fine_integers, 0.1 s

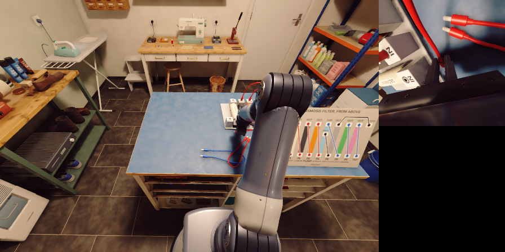R 592 -131 27, 33 -13 -94, -92 17 -34, 13. Base. Camera 21 154 692, 68 1 -74, 2 -100 0
59233,-13052,2698,-18685,22623,-4670,1346,0,0,0

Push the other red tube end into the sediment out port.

59218,-13036,2752,-18680,22616,-4678,33,-4,-12,-2
